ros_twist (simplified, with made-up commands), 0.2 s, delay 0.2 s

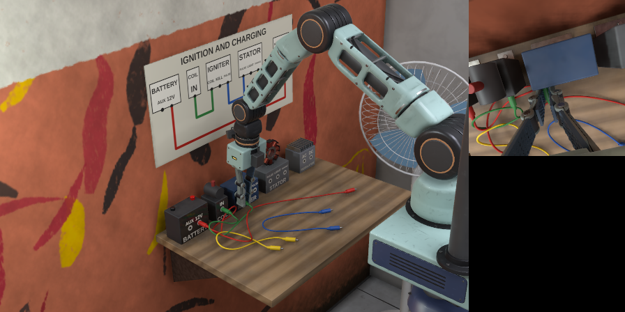R 614 -12 49, 11 0 -99, 1 -100 0, 10. Base. Camera -481 1093 986, 63 -62 -46, -72 -70 -5

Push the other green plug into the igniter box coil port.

twist: {linear: {x: 0.015, y: -0.002, z: 0.000}, angular: {x: 0.00, y: 0.00, z: 0.00}}
gripper: {position: 0.000}
cmd_vel: {linear: {x: 0.000, y: 0.000}, angular: {z: 0.00}}
